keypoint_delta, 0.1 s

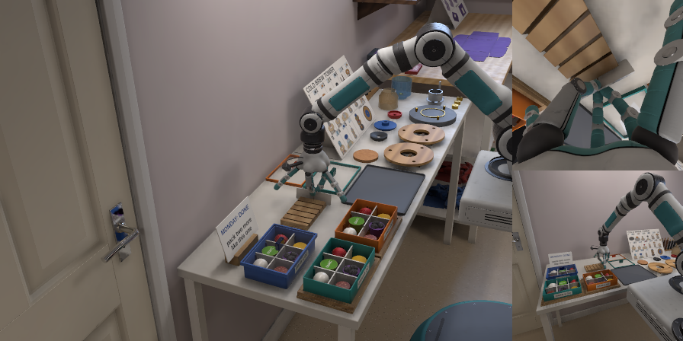R 129 944 1620, 0 100 0, 43 0 90, 1, tips 0 -5 145, 113 -37 129, 6 9 145, -6 9 145, -113 -37 129. Base. Camera 988, -3 47 88, 100 6 0

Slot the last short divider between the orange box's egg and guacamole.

R500497501503500504499500496t500515490i500500500m494491494r506490493l500500500 B500500500
